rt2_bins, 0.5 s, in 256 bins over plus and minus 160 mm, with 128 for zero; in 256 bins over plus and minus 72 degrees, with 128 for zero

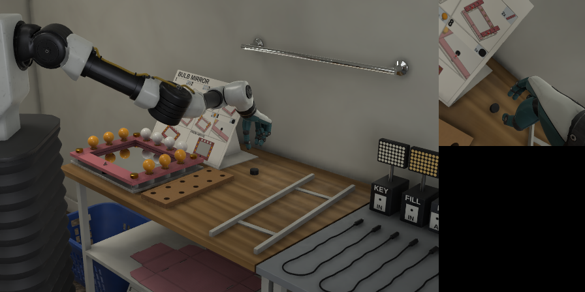R 399 -709 113, 0 1 -100, 79 -62 0, 40, tips 14 19 124, 24 75 126, 6 74 126, -10 40 66, -21 39 60. Base. Camera -1496 -664 779, 94 4 -34, 3 -100 -1

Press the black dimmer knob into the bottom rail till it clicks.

0 131 126 101 128 129 121 148 128 128 128 128 128 128 128 128 128 128 128 128 128 128 128 128 128 128
